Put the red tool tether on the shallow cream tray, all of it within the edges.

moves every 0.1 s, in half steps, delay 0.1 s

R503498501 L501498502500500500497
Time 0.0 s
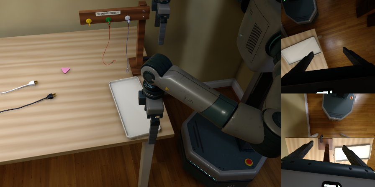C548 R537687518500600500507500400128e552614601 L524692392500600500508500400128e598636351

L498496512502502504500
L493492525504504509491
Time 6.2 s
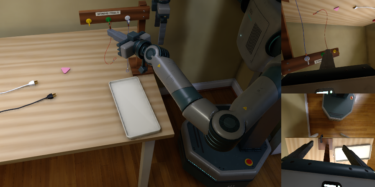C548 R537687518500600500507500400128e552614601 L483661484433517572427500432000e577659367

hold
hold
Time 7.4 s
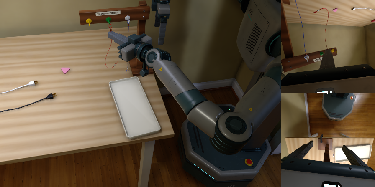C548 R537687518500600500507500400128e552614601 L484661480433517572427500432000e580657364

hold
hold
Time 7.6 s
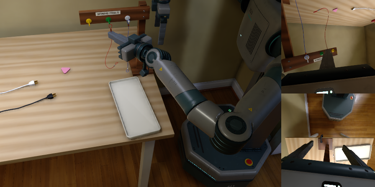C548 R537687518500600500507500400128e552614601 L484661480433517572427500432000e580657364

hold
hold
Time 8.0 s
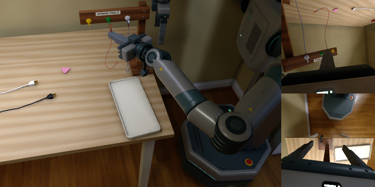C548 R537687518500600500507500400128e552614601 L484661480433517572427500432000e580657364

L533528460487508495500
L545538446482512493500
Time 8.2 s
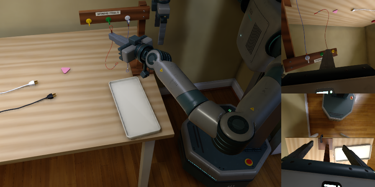C548 R537688518500600500507500400128e552614601 L485663478434519573426499433000e581656363

L549542440481512491500e548372469
L543538443484510492500e543370480
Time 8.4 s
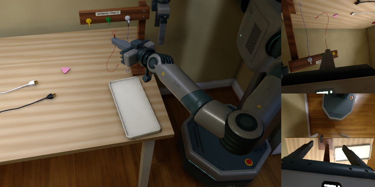C548 R537687518500600500507500400128e552614601 L489666474437524574423497436000e584650360

L537532450484508492500e536402487
L531528454486506493500e531454485
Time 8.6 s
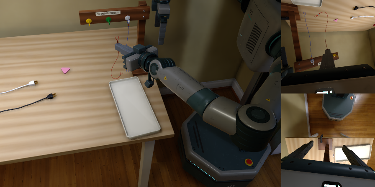C548 R537687518500600500507500400128e552614601 L492669469440529575421496438000e588640357

L531528461486506493500
L536530461486508493500
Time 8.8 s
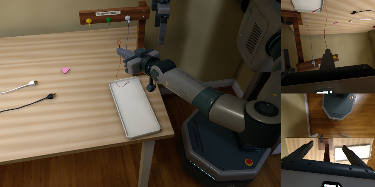C548 R537687518500600500507500400128e552614601 L494671466441532574421495439000e591634356

L550544444481512491500
L564554425476516489500
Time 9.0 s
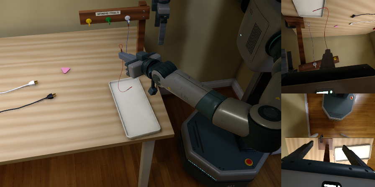C548 R537687518500600500507500400128e552614601 L496674462443536574419495441000e594635354

L575566410470518486500
L577572405468520485500e561528464
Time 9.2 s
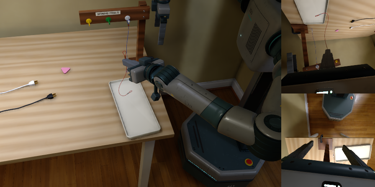C548 R537688518500600500507500400128e552614601 L501679456448543573417494445000e598640350

L571584411465518484500
L562594426464516482500
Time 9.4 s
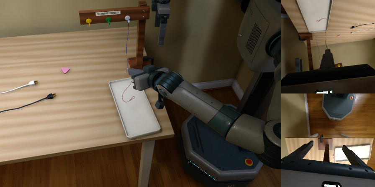C548 R537687518500600500507500400128e552614601 L507684448453551572414492450000e603643347

L542606454461510480500
L522612486461504480500
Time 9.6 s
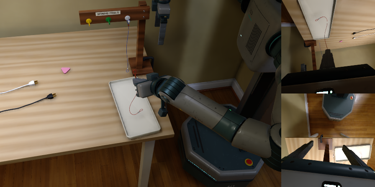C548 R537687518500600500507500400128e552614601 L512692442458560569412491454000e607644345

L502608521461500480500e420472547
L490600548461496480500
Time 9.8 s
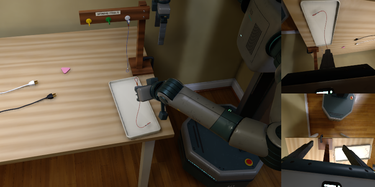C548 R537687518500600500507500400128e552614601 L513701441463569562411492456000e605643346

L480588567460496482500
L477582575460496482500
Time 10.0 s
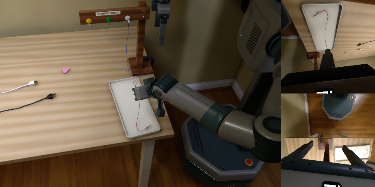C548 R537687518500600500507500400128e552614601 L512709445467577555410492456000e598641350

L476574577463496483500
L477572575463496483500
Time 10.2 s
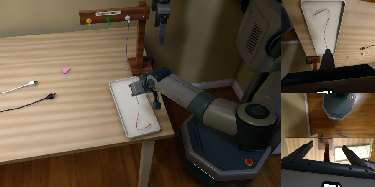C548 R537687518500600500507500400128e552614601 L510716451470584546410492456000e589638357

L480570567465496484500e390480620
L485568556465496484500
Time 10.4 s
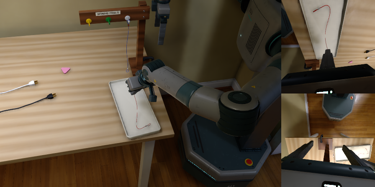C548 R537687518500600500507500400128e552614601 L508721457474589538410492456000e579636366

L488562544468496485500
L492558534470496486500
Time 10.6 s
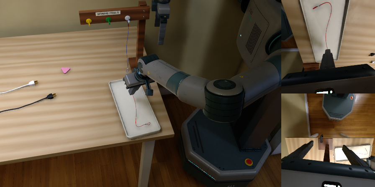C548 R537687518500600500507500400128e552614601 L507727461478593529411492456000e571634375

L496556526473498487500
L496552521476498489500
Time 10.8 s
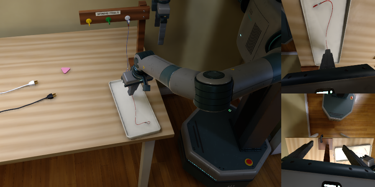C548 R537687518500600500507500400128e552614601 L506732464481596521411492456000e565634383

L498542516481498491500
L498530512487498495500
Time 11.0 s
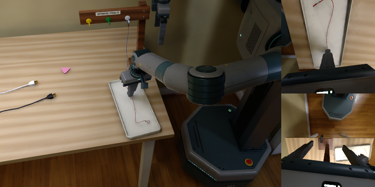C548 R537687518500600500507500400128e552614601 L505736465484598515411492456000e561635389

L500518506492498497500
hold
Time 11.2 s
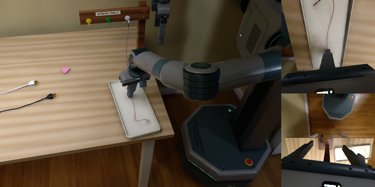C548 R537688518500600500507500400128e552614601 L505738466486598512411492456000e559636394

hold
hold
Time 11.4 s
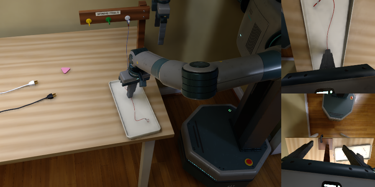C548 R537687518500600500507500400128e552614601 L505739466486599510411492455000e558637395

hold
hold
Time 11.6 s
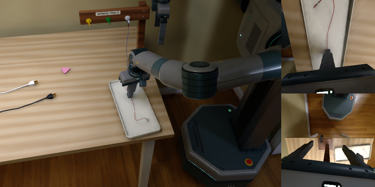C548 R537687518500600500507500400128e552614601 L505739466486599510411492455000e558637395

hold
hold
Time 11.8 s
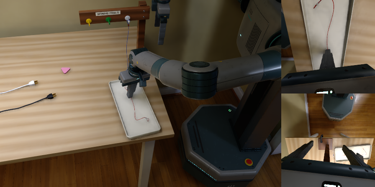C548 R537687518500600500507500400128e552614601 L505739466486599510411492455000e558637395

hold
L502498499500500500526
